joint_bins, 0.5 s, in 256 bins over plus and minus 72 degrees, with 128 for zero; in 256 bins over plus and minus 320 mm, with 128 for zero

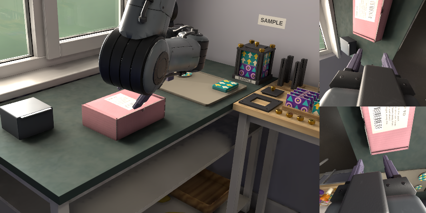R joints 70 24 -112 97 -62 -20 70, 374 -109 908, -1 0 -100, 100 1 -1, 60. L joints -3 31 -73 116 66 -59 -79, 304 112 920, 57 0 -82, -82 0 -57, 60. Torso joints 683. Base. Camera -388 849 1330, 57 -72 -40, -77 -64 4

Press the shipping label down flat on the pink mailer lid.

132 146 127 146 127 125 126 161 128 128 128 128 128 128 128 163 128 128 128 128
